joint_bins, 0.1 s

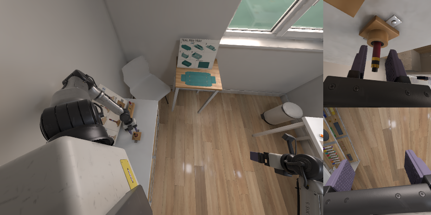R joints 59 32 -59 84 -115 90 -9, 606 -191 397, 9 15 -98, 78 -63 -2, 94. L joints -19 65 -56 100 80 -21 -91, 91 338 81, -5 -50 -86, 99 -10 0, 36. Torso joints 708. Base. Head 60 65. Camera 190 52 955, 21 36 -91, 87 -50 0

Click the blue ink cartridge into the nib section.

128 128 128 128 128 128 128 255 120 131 139 132 91 120 157 90 128 128 128 128 128 128
